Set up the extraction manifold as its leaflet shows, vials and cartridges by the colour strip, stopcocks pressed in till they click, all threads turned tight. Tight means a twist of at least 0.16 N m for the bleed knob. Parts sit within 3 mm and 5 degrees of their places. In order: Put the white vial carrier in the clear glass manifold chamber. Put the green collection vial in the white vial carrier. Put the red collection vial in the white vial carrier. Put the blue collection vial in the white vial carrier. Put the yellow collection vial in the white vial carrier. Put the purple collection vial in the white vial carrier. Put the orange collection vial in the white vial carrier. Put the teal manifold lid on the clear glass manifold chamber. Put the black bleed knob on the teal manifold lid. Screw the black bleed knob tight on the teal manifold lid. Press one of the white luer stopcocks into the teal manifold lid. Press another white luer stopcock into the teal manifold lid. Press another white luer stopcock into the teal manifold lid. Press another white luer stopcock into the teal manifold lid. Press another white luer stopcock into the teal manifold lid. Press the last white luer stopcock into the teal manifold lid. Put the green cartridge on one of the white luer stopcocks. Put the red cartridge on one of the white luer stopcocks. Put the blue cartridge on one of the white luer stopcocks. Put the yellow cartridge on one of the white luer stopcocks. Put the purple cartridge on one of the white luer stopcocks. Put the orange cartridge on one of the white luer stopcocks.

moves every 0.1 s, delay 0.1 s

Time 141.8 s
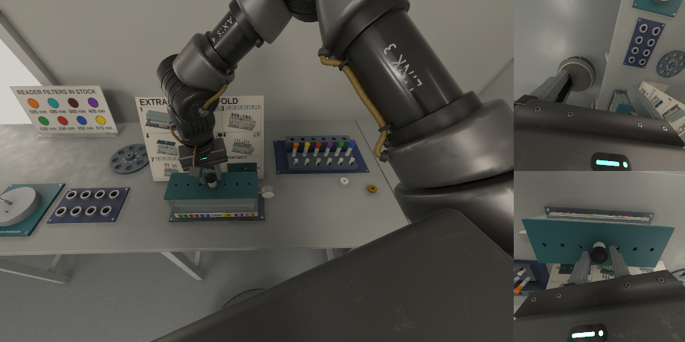C552 R467618333500600500405500469036e516506330 L368564280500600500504500600110e362493218 E479552

R500500500500500500464
hold
hold
hold
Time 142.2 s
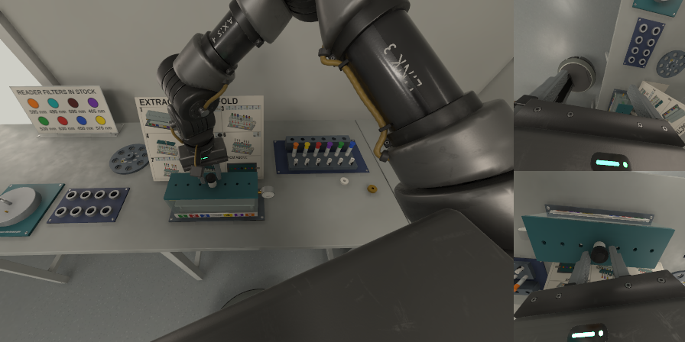C552 R467618333499600500405500468029e515506330 L368564280500600500504500600110e362493218 E479552

R501500500500501500500
R501500500500503500500
R501500500500506500500
R501501500500507500500
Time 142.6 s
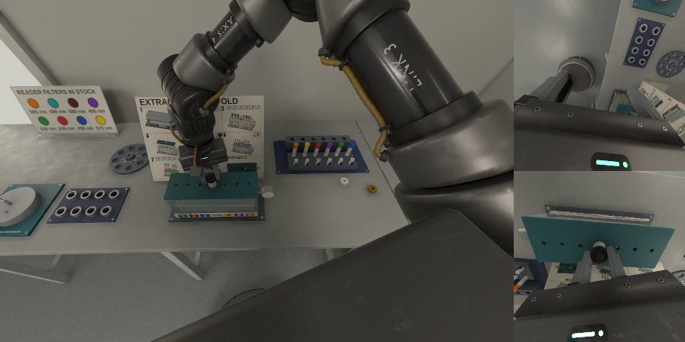C552 R467618333500600500405500469028e516506330 L368564280500600500504500600110e362493218 E479552

R500501500500509500500
R500501500500515500500
R500501500500524500500
R500501500500538500500
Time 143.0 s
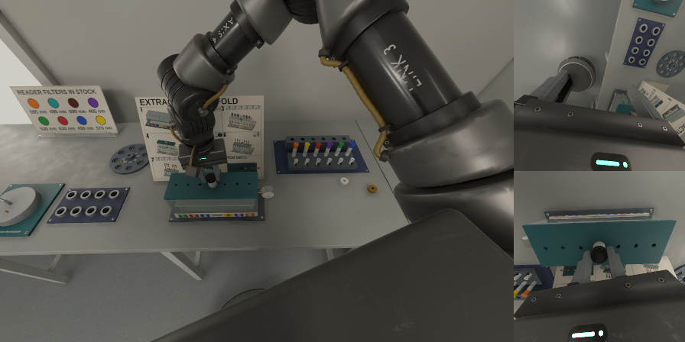C552 R467618333500600500402500482028e516507330 L368564280500600500504500600110e362493218 E479552

R500501500500551500500
R500501500500558500500
R500501500500560500500
R500501500500560500500e505510508
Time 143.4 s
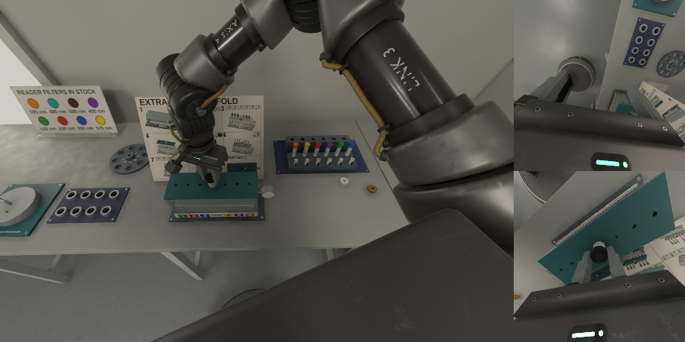C552 R467618333500600500409500542028e518510334 L368564280500600500504500600110e362493218 E479552

R500501500500561500500
R500501500500561500500
R500501500500561501500
R500501500500561501500
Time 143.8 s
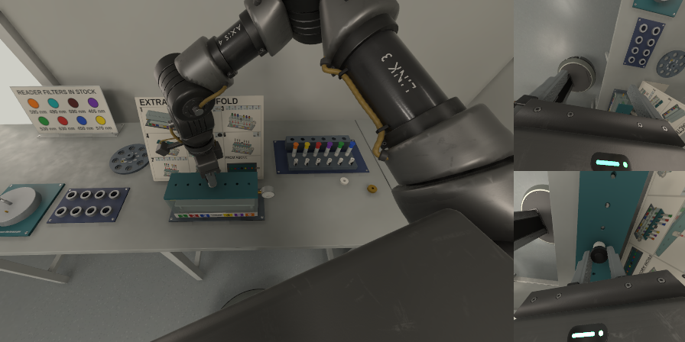C552 R467618333500600500469500595028e520515337 L368564280500600500504500600110e362493218 E479552

R500501500500561500500e504511507
R500501500500561500500
R500501500500561500500
R500501500500560501500
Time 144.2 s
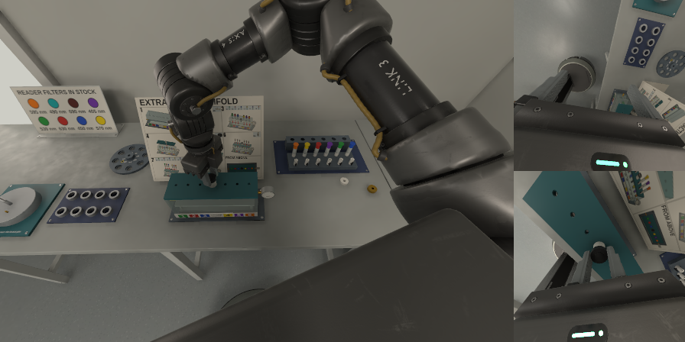C552 R467618333500600500549500587028e521520340 L368564280500600500504500600110e362493218 E479552

R500500500500560501500e504510505
R500500500500560500500
R500500500500560500500
R500500500500560500500e502510504
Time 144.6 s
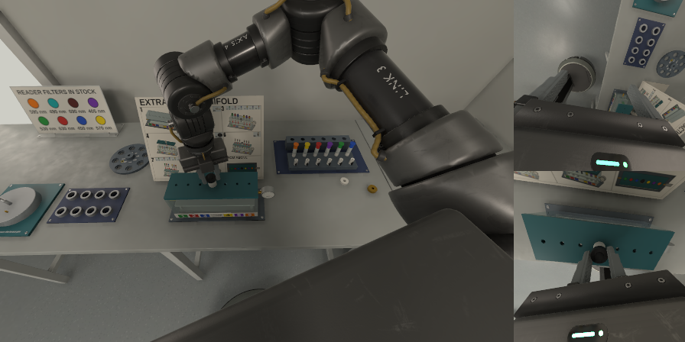C552 R467618333500600500597500525028e523524342 L368564280500600500504500600110e362493218 E479552

R500500500500561501500e501502501
R500500501500561501500
R501500501500559500500e500500500
R500500500499549500500e500496499
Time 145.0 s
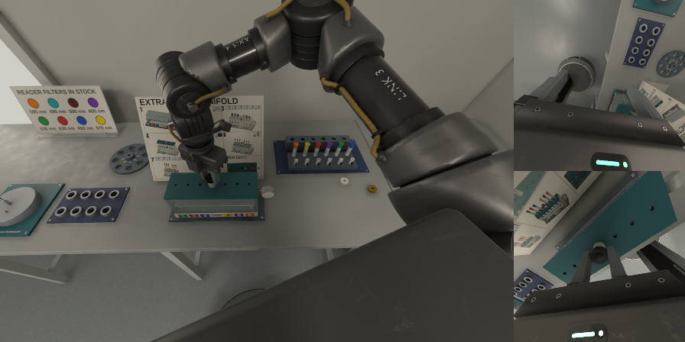C552 R467618333500600501585500447030e523526343 L368564280500600500504500600110e362493218 E479552

R500500500500536500500
R500500500500520500500
R500500500500509500500
hold
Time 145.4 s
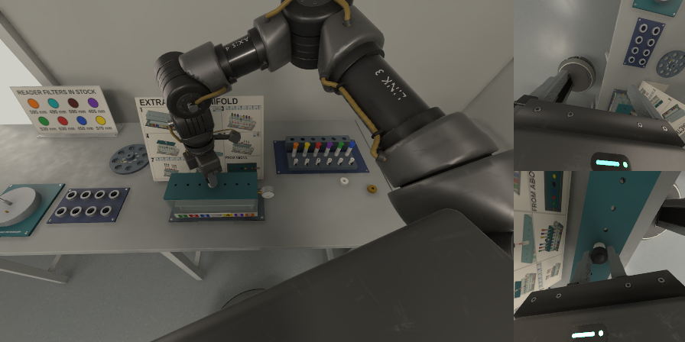C552 R467618333500600500550500413029e523526342 L368564280500600500504500600110e362493218 E479552

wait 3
R500501500
hold
hold
R500501501500502500511
hold
